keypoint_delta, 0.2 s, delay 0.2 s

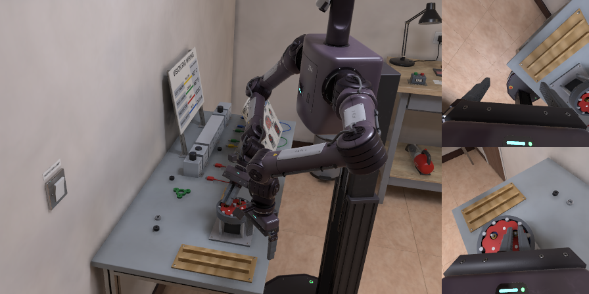R 52 941 1356, -43 76 -49, -74 1 68, 11. L 145 898 1077, 1 100 1, -47 0 88, 109. Base. Camera 1069, 1 47 88, 100 -3 0

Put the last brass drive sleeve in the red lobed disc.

R499501496493501506509501492 L500500500499500500499501500 B500500500
